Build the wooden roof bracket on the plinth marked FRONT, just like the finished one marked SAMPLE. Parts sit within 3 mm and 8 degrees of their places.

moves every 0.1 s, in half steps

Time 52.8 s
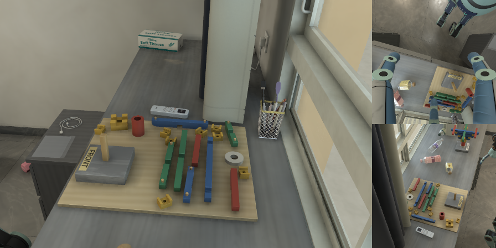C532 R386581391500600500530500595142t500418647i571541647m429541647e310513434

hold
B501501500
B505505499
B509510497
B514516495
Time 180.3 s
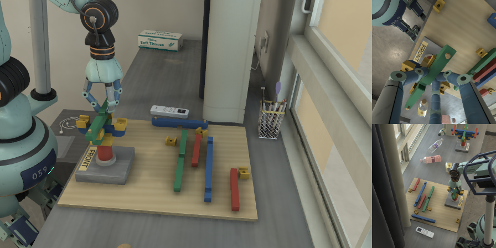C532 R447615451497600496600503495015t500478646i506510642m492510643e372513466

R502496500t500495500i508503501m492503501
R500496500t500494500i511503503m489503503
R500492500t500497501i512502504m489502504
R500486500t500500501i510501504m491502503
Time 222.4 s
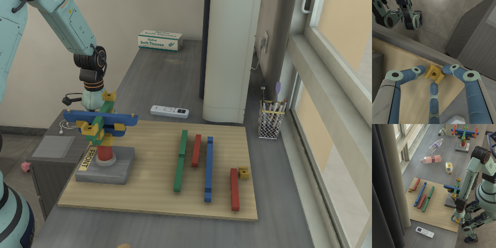C532 R430657489500600500517500599041t500472647i525514647m475515647e412526436

R500514500
R500506500500500500500
hold
hold
Rt500505500i495497499m504497500
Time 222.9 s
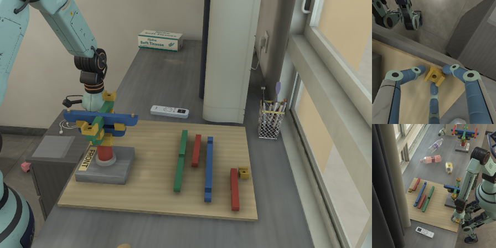C532 R430658489500600500517500599041t500472647i525514647m475515647e413527437

R500500500
Rt500505500i495497500
Rt500505500i496497500m505497500
Rt500505500i496498500m504498500
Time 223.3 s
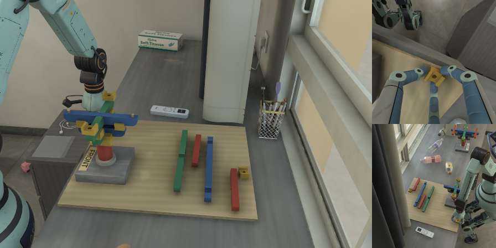C532 R430658489500600500517500599030t500478647i520512647m480512647e413527437

Rt500505500i495497500m505497500
Rt500501499i497498499m503499499
Rt500501499i495497498m505498498
R500492500
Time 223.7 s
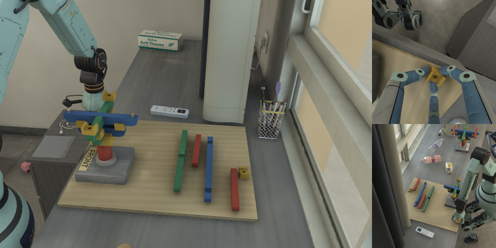C532 R430658489500600500517500599027t500480646i519511647m481511647e413527437

R500476500t500502499i495498498
R500452500
R500430498i495499498
R503412496
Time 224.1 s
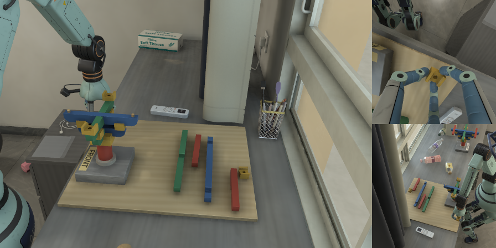C532 R430646489500600500517500599026t500480646i519511647m481511647e410523431

R503404494
R505404491
R508406489
R512406484
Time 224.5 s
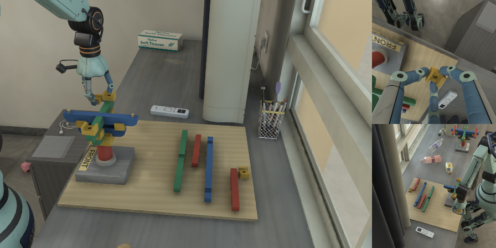C532 R431625486500600500517500599026t500480646i519511647m481511647e404518418

R517406476498498502500
R525414467
R534426456498498500500
R542440445498496500500
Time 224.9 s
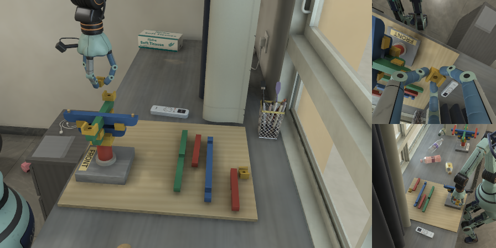C532 R438607478500600500516500599026t500480646i519511647m481511647e400515407

R547454436498496500500
R552470428498496500500
R557484425498496500500
R559494421496496499500t500501500i495499498m505499498
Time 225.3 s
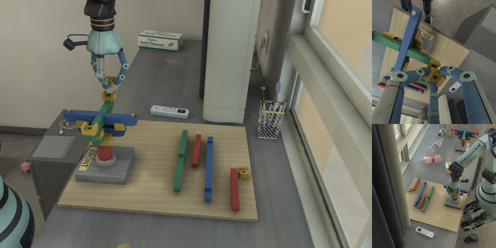C532 R449601463499600500512501599026t500480646i519511647m481511647e395514400

R559504421496496499500
R557510425
R552514430498498498500t500501500
R545518439498496498500
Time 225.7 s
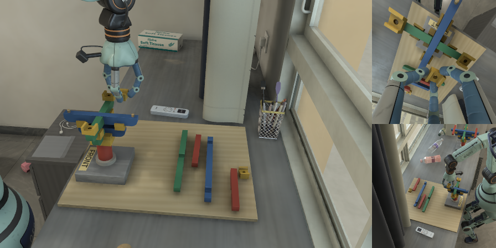C532 R461603447499600499510501599027t500480647i519511647m481511647e393513400

R537520453
R527518465496498499500
R517516478
R510512489
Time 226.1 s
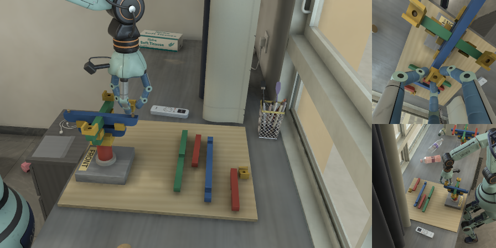C532 R466607440499600498509503600027t500480647i519511647m481511647e395514401

R503508494
R500504498
R500502500
hold
hold
